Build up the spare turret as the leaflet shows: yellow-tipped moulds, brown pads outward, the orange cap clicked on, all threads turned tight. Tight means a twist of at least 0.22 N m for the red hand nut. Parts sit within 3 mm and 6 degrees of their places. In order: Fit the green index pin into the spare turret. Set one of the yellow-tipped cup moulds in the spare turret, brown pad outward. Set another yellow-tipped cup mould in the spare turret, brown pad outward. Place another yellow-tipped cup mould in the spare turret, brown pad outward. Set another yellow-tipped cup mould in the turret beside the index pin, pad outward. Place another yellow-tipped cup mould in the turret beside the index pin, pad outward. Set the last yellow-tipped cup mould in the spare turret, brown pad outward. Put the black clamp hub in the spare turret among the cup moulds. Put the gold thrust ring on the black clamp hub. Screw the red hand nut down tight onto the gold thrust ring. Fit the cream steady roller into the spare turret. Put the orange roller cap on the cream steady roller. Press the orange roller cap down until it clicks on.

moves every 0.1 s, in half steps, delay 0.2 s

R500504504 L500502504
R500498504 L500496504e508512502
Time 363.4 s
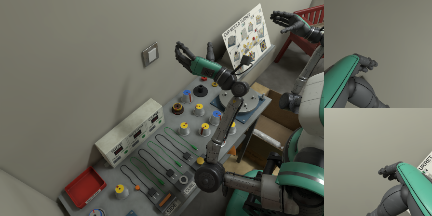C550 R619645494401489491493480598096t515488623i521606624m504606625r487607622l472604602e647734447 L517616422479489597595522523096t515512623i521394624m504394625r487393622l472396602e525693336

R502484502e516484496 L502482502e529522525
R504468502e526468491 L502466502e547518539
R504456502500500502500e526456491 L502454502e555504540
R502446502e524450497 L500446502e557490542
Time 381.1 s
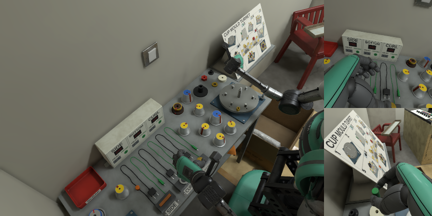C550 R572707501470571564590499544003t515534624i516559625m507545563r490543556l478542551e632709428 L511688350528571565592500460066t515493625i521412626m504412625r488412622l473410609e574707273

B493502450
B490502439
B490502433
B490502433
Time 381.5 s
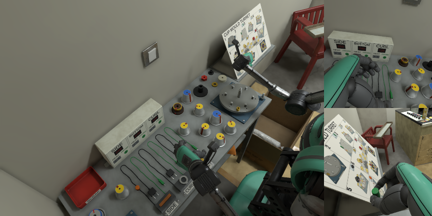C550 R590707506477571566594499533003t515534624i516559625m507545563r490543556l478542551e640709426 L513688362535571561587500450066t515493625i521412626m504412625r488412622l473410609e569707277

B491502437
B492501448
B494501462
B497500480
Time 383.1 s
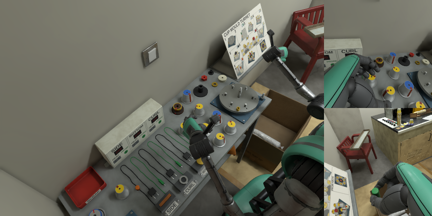C550 R631701506490571570599500514003t515534624i516559625m507545563r490543556l478542551e663708418 L523688386549571551572500431066t515493625i521412626m504412625r488412622l473410609e556707292

R456508445500466500500
R454514439500464500500e527524461
R454516439500462500500e529520463
R454516443500462500500e529518463
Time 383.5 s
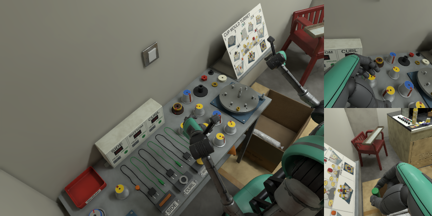C550 R623702495476571566594499534003t515534624i516559625m507545563r490543556l478542551e667712412 L523688386549571551572500431066t515493625i521412626m504412625r488412622l473410609e556707292

R454516443500462500500e529514469
R456518445498462500500e535508481
R456520445498462500500e535506483
R456520447500462500500e531506479
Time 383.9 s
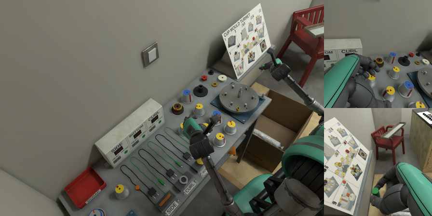C550 R613704482459571557581499559003t515534624i516559625m507545563r490543556l478542551e674716405 L523688386549571551572500431066t515493625i521412626m504412625r488412622l473410609e556707292

R456520447500462500500e527506479
R458520447500462500500e523506481
R456520447500464500500e524504485
R456522447500462500500
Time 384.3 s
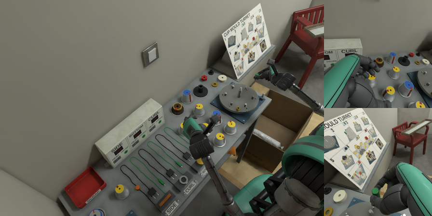C550 R603707469445571544562499578003t515534624i516559625m507545563r490543556l478542551e682717402 L523688386549571551572500431066t515493625i521412626m504412625r488412622l473410609e556707292

R456522447498462500500
R454524447498462500500
R452524445500462500500
R452526443500462500500e512498500
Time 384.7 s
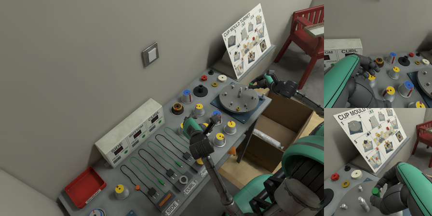C550 R593712457436571528539500592003t515534624i516559625m507545563r490543556l478542551e687718399 L523688386549571551572500431066t515493625i521412626m504412625r488412622l473410609e556707292

R454528443500464500500e510498504
R458530451500466500500
R465530461498470500500
R475524475498478500500
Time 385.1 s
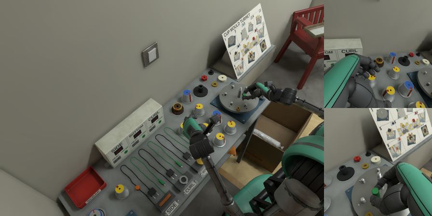C550 R583717443431571510513499599003t515534624i516559625m507545563r490543556l478542551e691717400 L523688386549571551572500431066t515493625i521412626m504412625r488412622l473410609e556707292

R488518486500486502500
R496512498
R500506502498498500500
hold
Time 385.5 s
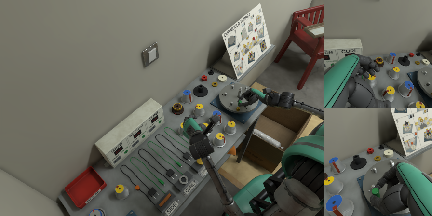C550 R578721438429571500499499600003t515534624i516559625m507545563r490543556l478542551e693717401 L523688386549571551572500431066t515493625i521412626m504412625r488412622l473410609e556707292

hold
hold
Rt503514496
hold
hold
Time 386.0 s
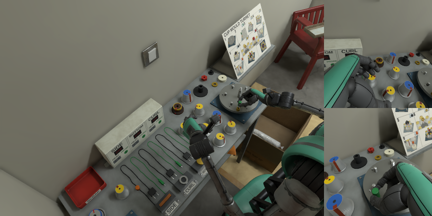C550 R578721438430571499499500600003t515534624i516559625m507545563r490543556l478542551e693716401 L523688386549571551572500431066t515493625i521412626m504412625r488412622l473410609e556707292

hold
R500504504502500498500
R500506502
R500510502504500498500
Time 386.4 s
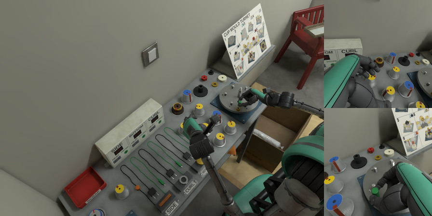C550 R578721438430571499499500600003t517534624i516559625m507545563r490543556l478542551e693716401 L523688386549571551572500431066t515493625i521412626m504412625r488412622l473410609e556707292

R500510502
hold
R500504502
hold
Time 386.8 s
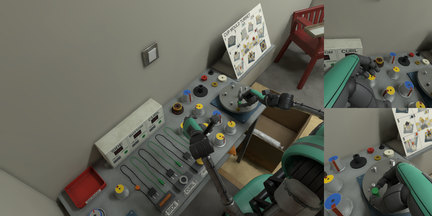C550 R578722438431572501499497600003t517534624i516559625m507545563r490543556l478542551e693717400 L523688386549571551572500431066t515493625i521412626m504412625r488412622l473410609e556707292

hold
Rt500514495
R500504502502500498500
R502506502504500498500
hold
R502506504
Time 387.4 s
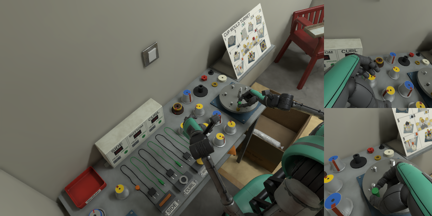C550 R578722437431572501499497600003t516534624i516559625m507545563r490543556l478542551e693717400 L523688386549571551572500431066t515493625i521412626m504412625r488412622l473410609e556707292

R500506504
hold
hold
R500506504
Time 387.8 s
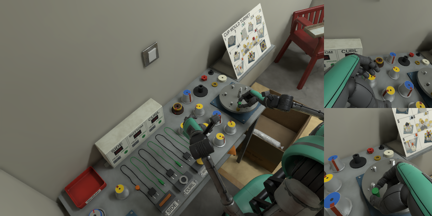C550 R578723437431573502499496600003t516534624i516559625m507545563r490543556l478542551e693717400 L523688386549571551572500431066t515493625i521412626m504412625r488412622l473410609e556707292

hold
R502506502
R502506502
R500508504
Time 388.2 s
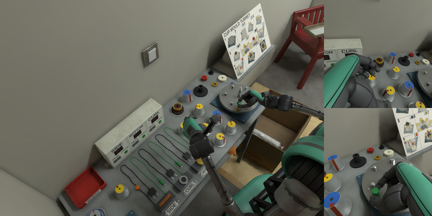C550 R578723437431573502499496600003t516534624i516559625m507545563r490543556l478542551e693717400 L523688386549571551572500431066t515493625i521412626m504412625r488412622l473410609e556707292

R500510504
R500510504
R502512504
R502512504
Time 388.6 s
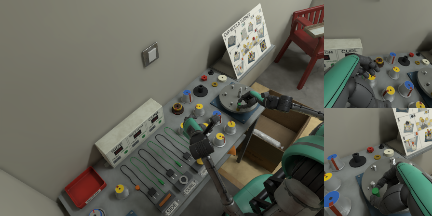C550 R578725437431573502499496600003t516534624i516559625m507545563r490543556l478542551e693717400 L523688386549571551572500431066t515493625i521412626m504412625r488412622l473410609e556707292

R500512502
R500510502
hold
hold
